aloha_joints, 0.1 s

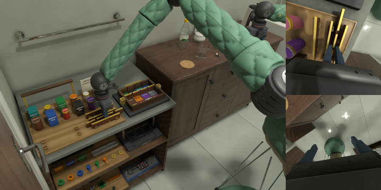R joints 83 44 -78 123 -91 99 -102, 632 -114 1018, 0 0 -100, 0 -100 0, 110. L joints 111 13 129 105 77 45 3, 516 742 795, 0 -2 -100, -95 -31 1, 11. Torso joints 648. Base. Camera -303 789 1609, 73 -22 -65, -26 -96 3
[1.935, 0.231, 2.249, 1.835, 1.337, 0.793, 0.045, 0.10, 1.451, 0.765, -1.361, 2.140, -1.583, 1.722, -1.776, 1.00, 0.648, 0.000, 0.000, 0.000]

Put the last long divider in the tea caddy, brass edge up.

[1.924, 0.241, 2.264, 1.826, 1.346, 0.781, 0.039, 0.10, 1.451, 0.765, -1.361, 2.140, -1.583, 1.721, -1.776, 1.00, 0.649, 0.000, 0.000, 0.000]
